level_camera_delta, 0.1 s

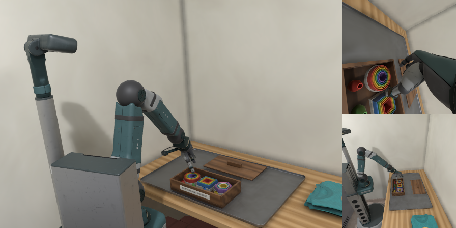R 50 685 1397, 33 94 -4, 13 0 99, 56, tips 15 -2 124, 15 95 125, 7 43 72. Camera 780, -2 29 96, 100 8 0

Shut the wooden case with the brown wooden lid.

R504498501500501500500t500500500i500500500m500500502
